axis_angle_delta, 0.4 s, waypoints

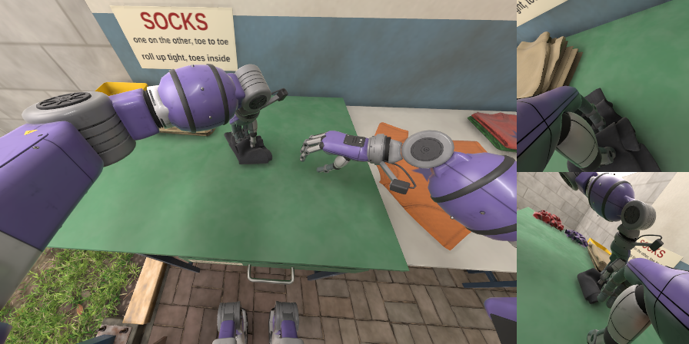R 458 -150 902, 20 37 -91, 43 80 42, 41, tips 15 19 124, 21 75 125, 4 75 125, -13 76 122. L 578 28 860, -21 -14 -97, -82 -51 25, 17, tips 16 -33 124, 20 -65 125, 4 -64 125, -13 -62 121. Base. Head 0 55. Camera 167 0 1276, 57 0 -82, 0 -100 0

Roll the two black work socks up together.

right position: 0.0 0.0 0.0; thumb: 0.0 0.0 0.0; index: 0.0 0.0 0.0; middle: 0.0 0.0 0.0; ring: 0.0 0.0 0.0
left position: -0.7 -0.1 0.5; rotation: 0.49 -0.84 -0.23 11.6; gripper: 3.6; thumb: -0.1 1.2 0.1; index: 0.1 -0.9 0.1; middle: 0.0 -1.0 0.1; ring: 0.0 -1.1 0.0
base: 0.0 0.0 0.0
